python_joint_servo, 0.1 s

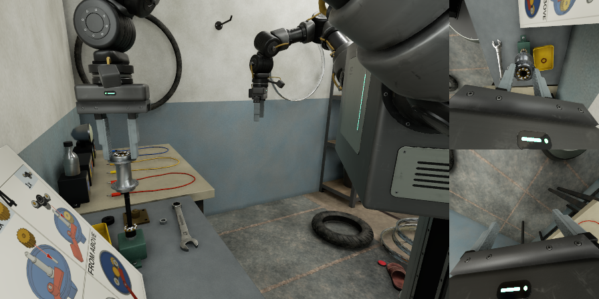R joints -18 125 14 117 -67 26 133, 396 -495 1008, 0 0 -100, 0 100 0, 110. L joints 126 20 -120 97 -69 31 99, 540 180 1020, -1 -1 -100, 91 42 -1, 36. Torso joints 665. Camera 230 547 1146, 28 -92 -26, -96 -29 1
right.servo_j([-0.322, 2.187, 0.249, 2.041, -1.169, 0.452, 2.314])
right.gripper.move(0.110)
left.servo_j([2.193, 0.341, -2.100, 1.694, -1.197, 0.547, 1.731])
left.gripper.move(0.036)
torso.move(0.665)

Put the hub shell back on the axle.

right.servo_j([-0.323, 2.189, 0.250, 2.041, -1.168, 0.452, 2.315])
left.servo_j([2.179, 0.341, -2.103, 1.698, -1.194, 0.532, 1.735])
left.gripper.move(0.000)
